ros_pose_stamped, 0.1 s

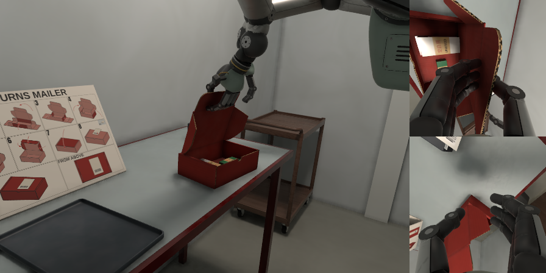R 632 -170 228, 0 12 -99, -72 -69 -8, 43, tips 0 -31 145, 23 29 147, 0 29 147, -23 29 147. L 563 71 231, 55 0 -83, 83 1 55, 0, tips 0 13 145, 23 -2 145, 0 -3 145, -23 -3 145. Base. Camera -49 841 407, 61 -74 -28, -76 -65 6
right_pose: {position: {x: 0.6320, y: -0.1698, z: 0.2277}, orientation: {x: -0.920, y: 0.388, z: 0.025, w: 0.054}}
right_gripper: {position: 0.0431}
right_thumb: {thumb_x: 0.0000, thumb_y: -0.0313, thumb_z: 0.1450}
right_index: {index_x: 0.0230, index_y: 0.0293, index_z: 0.1466}
right_middle: {middle_x: 0.0000, middle_y: 0.0294, middle_z: 0.1467}
right_ring: {ring_x: -0.0230, ring_y: 0.0294, ring_z: 0.1465}
left_pose: {position: {x: 0.5625, y: 0.0708, z: 0.2309}, orientation: {x: 0.672, y: 0.682, z: 0.201, w: 0.206}}
left_gripper: {position: 0.0000}
left_thumb: {thumb_x: 0.0000, thumb_y: 0.0129, thumb_z: 0.1447}
left_index: {index_x: 0.0230, index_y: -0.0024, index_z: 0.1448}
left_middle: {middle_x: 0.0000, middle_y: -0.0029, middle_z: 0.1452}
left_ring: {ring_x: -0.0230, ring_y: -0.0029, ring_z: 0.1449}
base: {forward: 0.0000, left: 0.0000, turn_left: 0.000}

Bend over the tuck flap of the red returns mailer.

right_pose: {position: {x: 0.6553, y: -0.1531, z: 0.2199}, orientation: {x: -0.922, y: 0.383, z: 0.023, w: 0.056}}
right_gripper: {position: 0.0430}
right_thumb: {thumb_x: 0.0000, thumb_y: -0.0307, thumb_z: 0.1451}
right_index: {index_x: 0.0230, index_y: 0.0301, index_z: 0.1466}
right_middle: {middle_x: 0.0000, middle_y: 0.0299, middle_z: 0.1467}
right_ring: {ring_x: -0.0230, ring_y: 0.0296, ring_z: 0.1465}
left_pose: {position: {x: 0.5713, y: 0.0727, z: 0.2041}, orientation: {x: 0.663, y: 0.671, z: 0.234, w: 0.235}}
left_thumb: {thumb_x: 0.0000, thumb_y: -0.0022, thumb_z: 0.1383}
left_index: {index_x: 0.0230, index_y: 0.0032, index_z: 0.1432}
left_middle: {middle_x: 0.0000, middle_y: 0.0018, middle_z: 0.1434}
left_ring: {ring_x: -0.0230, ring_y: 0.0028, ring_z: 0.1432}
base: {forward: 0.0001, left: 0.0000, turn_left: 0.000}
